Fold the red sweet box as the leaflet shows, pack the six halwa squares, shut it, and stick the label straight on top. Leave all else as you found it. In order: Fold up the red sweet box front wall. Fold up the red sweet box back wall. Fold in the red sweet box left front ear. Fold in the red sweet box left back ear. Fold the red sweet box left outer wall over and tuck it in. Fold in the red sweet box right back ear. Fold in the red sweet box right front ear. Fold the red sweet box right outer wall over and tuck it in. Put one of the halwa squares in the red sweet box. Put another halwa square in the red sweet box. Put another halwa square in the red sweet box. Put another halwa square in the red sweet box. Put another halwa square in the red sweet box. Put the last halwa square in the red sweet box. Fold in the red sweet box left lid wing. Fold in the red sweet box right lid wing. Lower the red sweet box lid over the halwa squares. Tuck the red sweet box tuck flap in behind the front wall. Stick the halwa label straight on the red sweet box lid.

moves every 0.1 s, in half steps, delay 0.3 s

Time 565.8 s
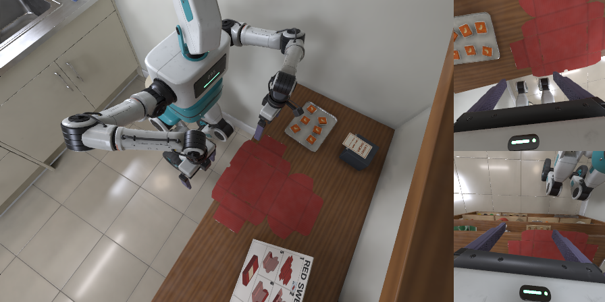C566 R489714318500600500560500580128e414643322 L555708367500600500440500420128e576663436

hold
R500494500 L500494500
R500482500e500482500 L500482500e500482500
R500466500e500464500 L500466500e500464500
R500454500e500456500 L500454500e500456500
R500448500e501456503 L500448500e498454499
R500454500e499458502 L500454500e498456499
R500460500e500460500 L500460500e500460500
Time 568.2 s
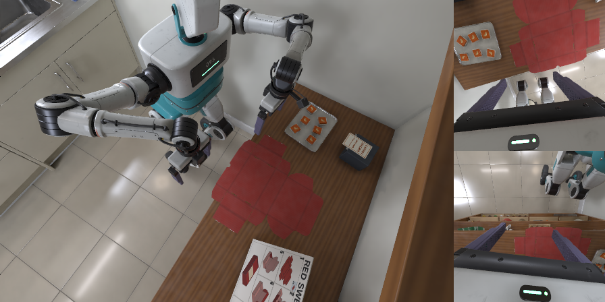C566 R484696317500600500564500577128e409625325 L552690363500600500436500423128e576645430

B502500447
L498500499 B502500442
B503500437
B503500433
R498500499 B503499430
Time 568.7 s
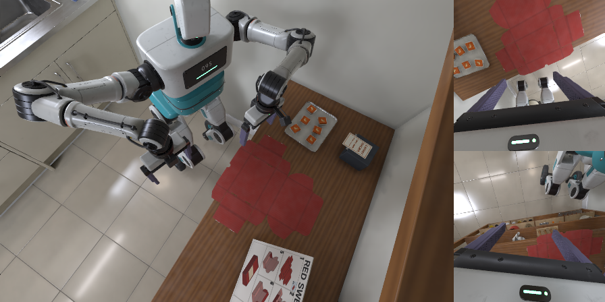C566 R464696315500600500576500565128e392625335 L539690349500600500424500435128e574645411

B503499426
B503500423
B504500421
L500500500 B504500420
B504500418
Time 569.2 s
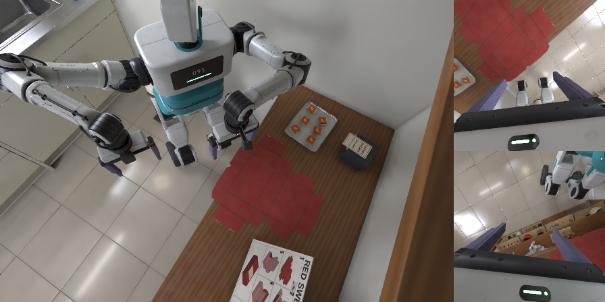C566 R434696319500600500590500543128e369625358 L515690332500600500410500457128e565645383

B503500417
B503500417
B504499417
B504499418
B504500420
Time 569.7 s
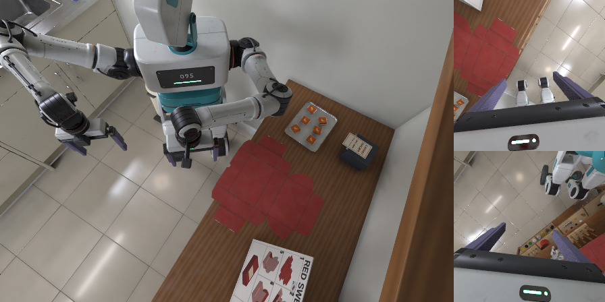C566 R402696334500600500599500513128e352625390 L482690321500600500401500487128e546645354

B503500422
B503500424
B503500426
B503500430
B503500434
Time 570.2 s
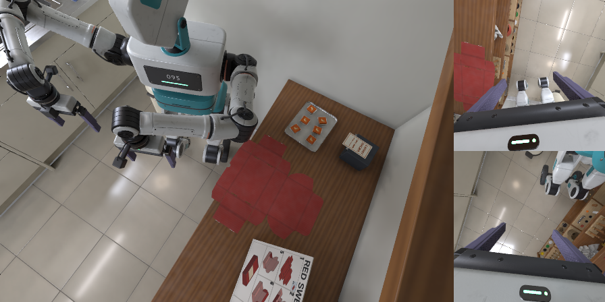C566 R375696358500600500598500482128e345625427 L448690320500600500402500518128e518645332

B503500438
B503500443
B502499448
B502499453
B502500458
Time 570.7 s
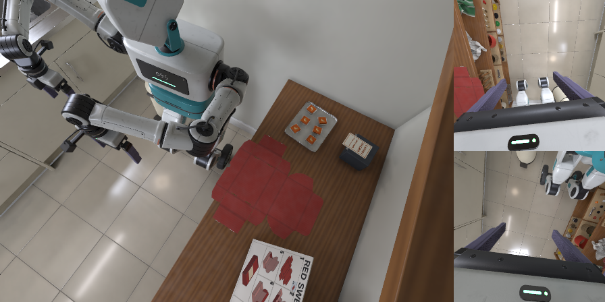C566 R359696384500600500590500456128e349625458 L420690329500600500410500544128e491645321

R501500498 L501500498 B502500464
B501500471
B501500478
B500500484
R501500498 L501500498 B500500490
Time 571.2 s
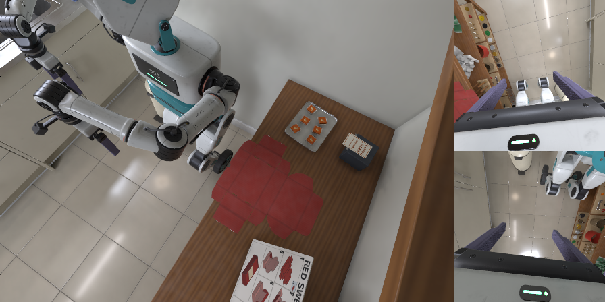C566 R353696403500600500581500441128e355625478 L403690338500600500419500559128e471645318

R501500498 B501500497
B507500505
L501500498 B518500514
B530501523
B541501531
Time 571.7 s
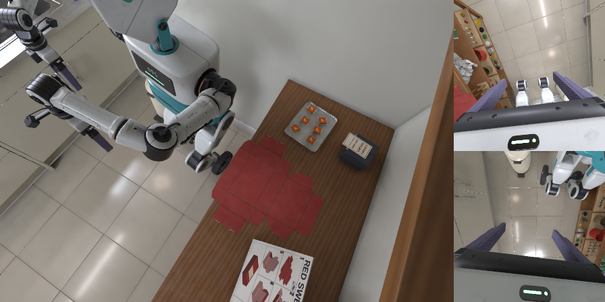C566 R352696408500600500578500437128e358625483 L398690341500600500422500563128e466645317

R500500496 B549502537
R499500497 B556502543
L501502498 B561503547
B563503549
R501500498 B563503549
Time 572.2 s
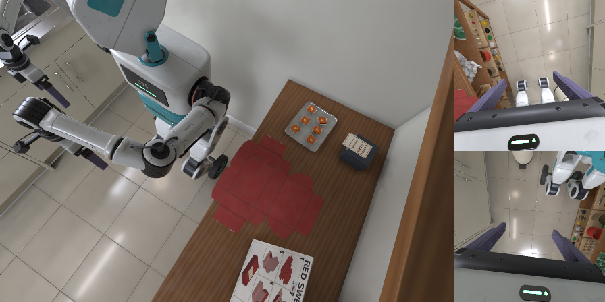C566 R343696383500600500583500445128e343625458 L396690320500600500417500555128e466645303

B561503548
B557502545
B551502540
B543502533
B533501525
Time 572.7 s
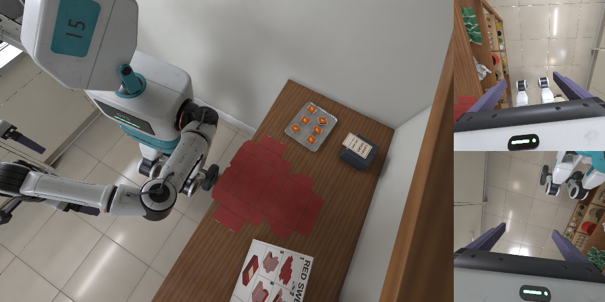C566 R334696331500600500592500461128e320624405 L398690280500600500408500539128e470646276

B521500517
R500500504 L498498503 B510500508
B502500504
B498500508
B498500516
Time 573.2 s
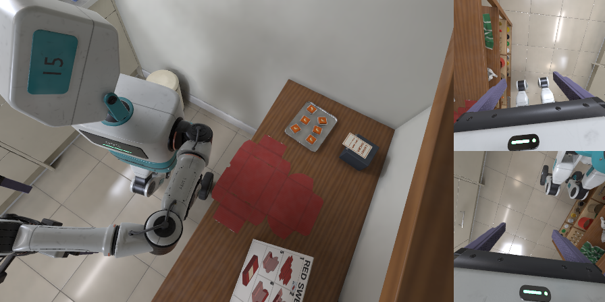C566 R334696298500600501596500472128e311624370 L403690254500600501404500528128e474646259

B498500524
L501500498 B498500532
B497500539
B496499545
R501500498 L503500499 B495499551
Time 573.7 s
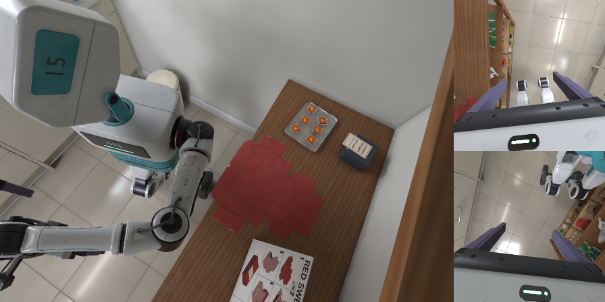C566 R337696294500600500597500477128e310625364 L408690254500600500403500523128e479645262

B495500557
B494500563
B494500568
B493499571
B493499574
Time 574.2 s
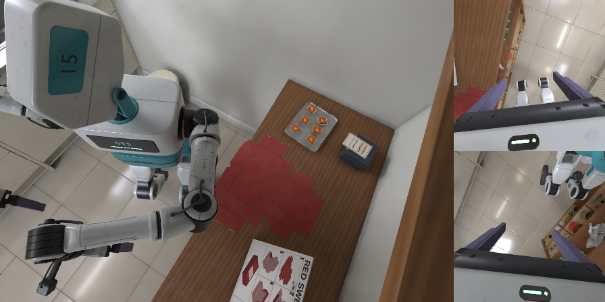C566 R351696280500600500600500495128e312624344 L428690253500600500400500505128e497645274

B492500577
L502500501 B492500580
R503498499 B492499581
B493499582
B493499581
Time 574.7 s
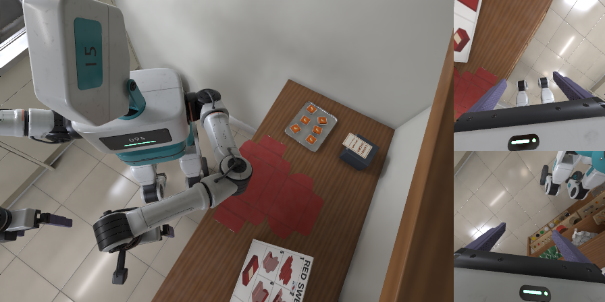C566 R377696264500600500597500523128e322624314 L459690259500600500403500477128e519646298

B492500580
B492500579
B493500577
B493499574
R498502499 B493499570
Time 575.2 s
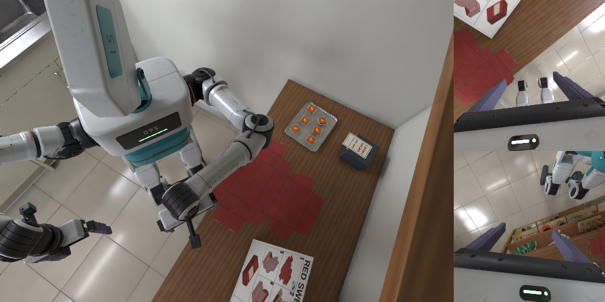C566 R410696255500600500585500552128e342624286 L489690276500600500415500448128e534646332

B494499565
B495500560
B495500555
L498500499 B495500550
B496500543
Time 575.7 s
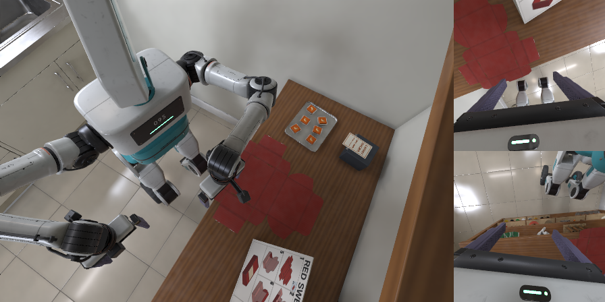C566 R441696256500600500568500574128e367624267 L511690298500600500432499426128e539646364

R498500499 B497500536
B497500529
B498500521
B499500513
R498500499 L499500497 B499500506
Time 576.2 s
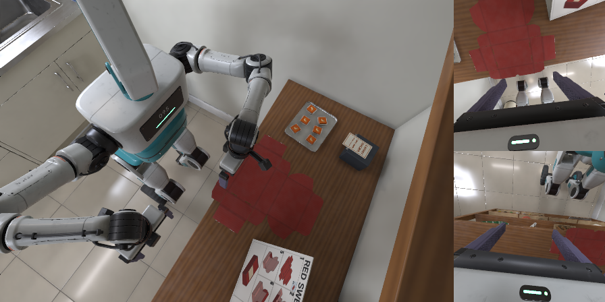C566 R460696261500600500553500585128e385624259 L521690315500600500447500415128e537646385

hold
hold
hold
hold
hold
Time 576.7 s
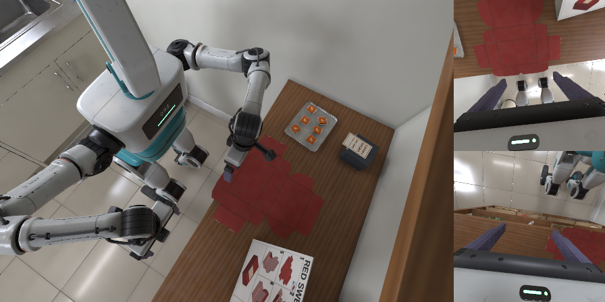C566 R464696263500600500549500587128e389625257 L523690320500600500451500413128e535645390

R501500498499498497500
R507502492499496495500
R510504487497494493500
R516506481496490491500e490510497
R521506477497486486500e484514495
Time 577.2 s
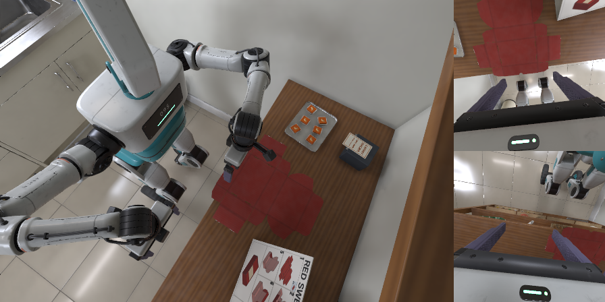C566 R464696263501600500548500588128e389625257 L523690320500600500451500413128e535645390

R525506470495482481500e479522492
R529506466492478479500e477526491
R535508465488474477500e478530489
R541506462486472473500e477536488
R545502459482468471500e472542488
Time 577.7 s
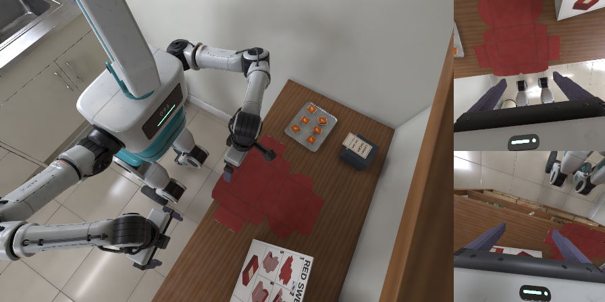C566 R470698256515599497536498593128e386629255 L523690320500600500451500413128e535645390

R548500459477464468500e475550487
R554496460473462467500e476554486
R559492463469460465500e478558487
R562486467463456464500e479564488
R566478474457454463500e485570486
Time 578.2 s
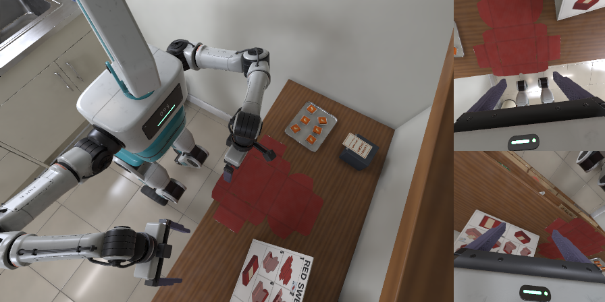C566 R482699245543590490506508599128e379640252 L523690320500600500451500413128e535646390

R573468483450452459500e489578487
R581456490442452453500e498584487
R582440500436456450500e505584487
R577428511436462448500e511580490
R569418520439470447500e517570491
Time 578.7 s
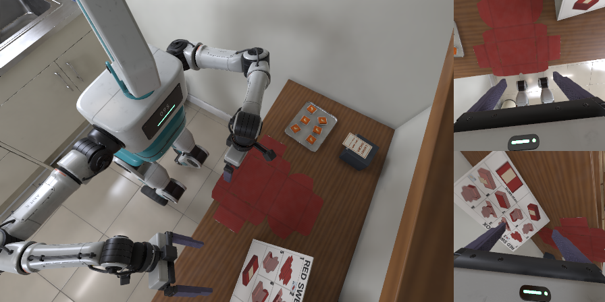C566 R501692238577562485475551582128e374658249 L523690320500600500451500413128e535645390

R559412530446474447500e523560493
R545410541455476447500e522548494
R530420551463478452500e524536495
R518430564470474456500e522522494
R506440580474468461500
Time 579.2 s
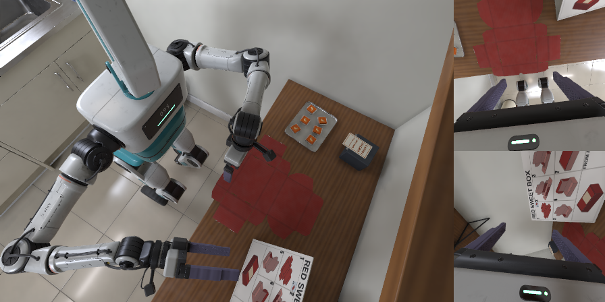C566 R519671244599510493493594532128e378677246 L523690320500600500451500413128e535645390

R493452594476462470500
R481464603477458479500e510490494
R469478610477456491500e505484496
R458494613477456503500e499476497
R448504606477458512500e494468499
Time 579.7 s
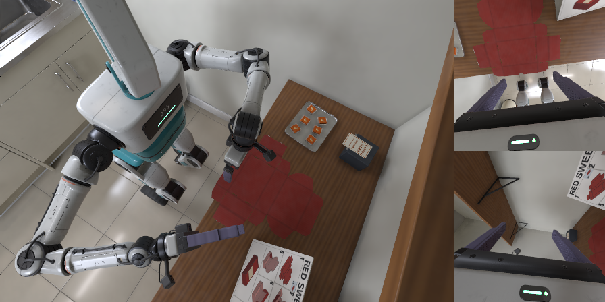C566 R522654265594476524522597509128e384683244 L523690320500600500451500413128e535646390

R444518594474462520500
R445538584471466525500
R452562572463468527500
R465588563452464522500
R479614550440458515500e568514480
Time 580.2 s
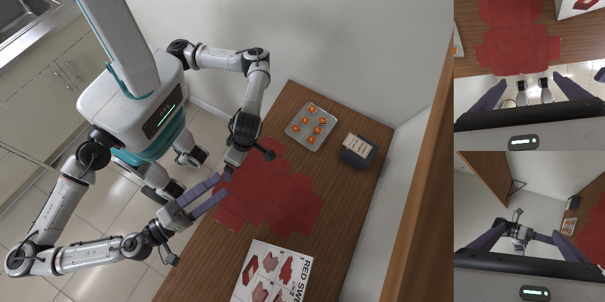C566 R509655294578494562513599494128e383676244 L523690320500600500451500413128e535645390

R498628531432454504500e588514481
R512624512429454495500e602516486
R523618493427454489500e598510491
R533608476428456485500e594506498
R540594461432460485500e590502505
